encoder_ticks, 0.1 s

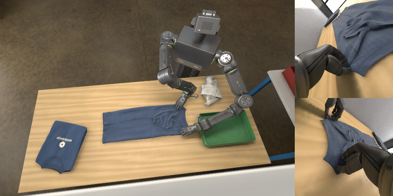R joints 92 -18 -134 108 54 -81 154, 344 71 15, 2 0 -100, 97 -24 2, 22, tips 13 22 105, 18 56 106, 4 57 105, -11 56 102, -23 58 92. L joints 60 51 -88 91 85 -30 -21, 526 174 15, 4 -5 -100, -59 81 -7, 21, tips 13 -23 105, 17 -56 105, 3 -56 105, -11 -56 102, -23 -58 92. Torso joints 744. Base. Camera 971 43 1320, -40 -18 -90, -42 91 1
3092,1846,525,3272,2660,1129,3803,22,13,22,105,18,56,106,4,57,105,-11,56,102,-23,58,92,2731,2632,1048,3084,3010,1707,1811,21,13,-23,105,17,-56,105,3,-56,105,-11,-56,102,-23,-58,92,744,0,0,2048

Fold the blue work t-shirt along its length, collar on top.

3090,1848,520,3268,2657,1133,3801,13,13,26,105,18,50,106,4,52,105,-11,50,102,-23,53,92,2729,2626,1048,3077,3012,1706,1808,3,13,-28,105,17,-51,105,3,-51,105,-11,-51,102,-23,-53,92,743,0,0,2048
